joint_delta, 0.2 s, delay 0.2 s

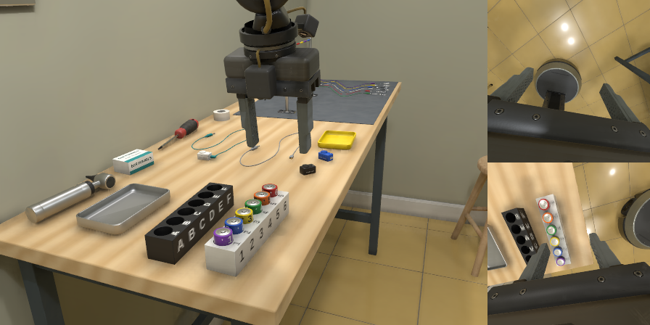R joints 120 16 91 92 69 32 111, 345 -676 162, -13 -12 -98, -68 74 0, 66. L joints 139 -10 -133 83 -41 54 -172, 527 -8 218, 0 0 -100, 0 -100 0, 110. Torso joints 597. Camera 581 -164 342, -32 -88 -35, -93 36 -4

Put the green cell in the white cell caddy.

done
